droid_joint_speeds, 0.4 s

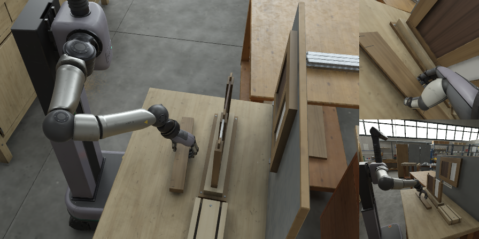R joints 73 92 88 124 -124 -50 46, 420 -296 925, -8 0 -100, 100 -1 -8, 40, tips 14 9 105, 17 62 106, 3 61 105, -11 61 102. Torso joints 827. Base. Camera 472 -1095 1969, -6 67 -74, 100 8 -1

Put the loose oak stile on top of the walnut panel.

[0.12, 0.41, 0.18, 0.14, 0.41, 0.38, -0.41, 0.69, -0.003, 0.003, -0.003, 0.000, 0.000, 0.000, 0.000, 0.000, 0.000, 0.000, 0.000, 0.000, 0.006, 0.000, 0.000, 0.000]
